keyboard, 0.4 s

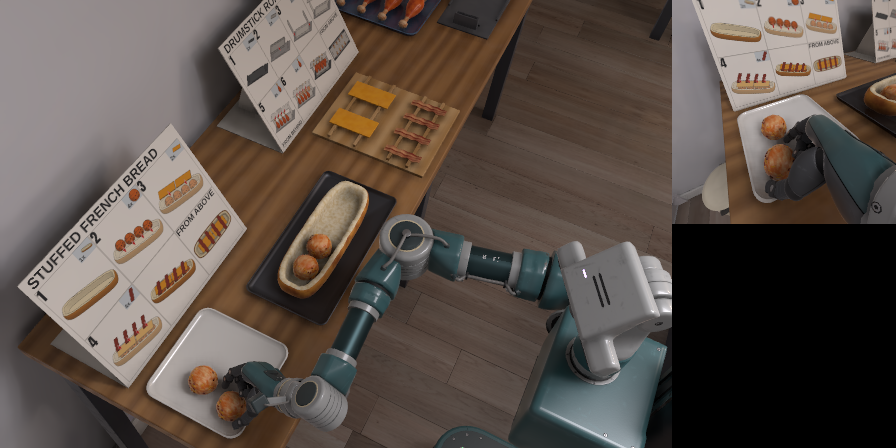R -162 1182 428, -59 78 -21, -34 0 94, 43, tips 15 7 125, 15 86 126, 6 44 74, -10 40 66, -21 40 60. Base. Camera 1212, 2 82 58, 100 -3 0

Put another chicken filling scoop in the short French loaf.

> x12 thumb 0 10 0 index 0 -10 0
